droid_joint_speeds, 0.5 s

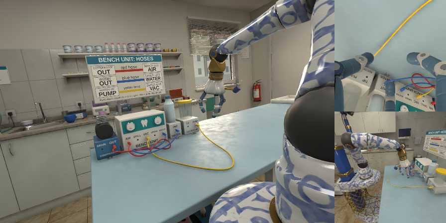R joints 81 42 82 102 -47 61 -78, 513 -187 164, 25 -1 -97, -1 100 -1, 60, tips 0 -38 147, 33 19 146, -33 19 147. Torso joints 497. Base. Camera -29 306 299, 89 -43 -16, -45 -88 -12

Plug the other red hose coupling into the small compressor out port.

[0.14, 0.08, -0.02, -0.14, 0.02, 0.09, -0.27, 0.58, 0.000, 0.000, 0.000, 0.000, 0.000, 0.000, 0.000, 0.000, 0.000, 0.000, 0.000, 0.000, 0.000]
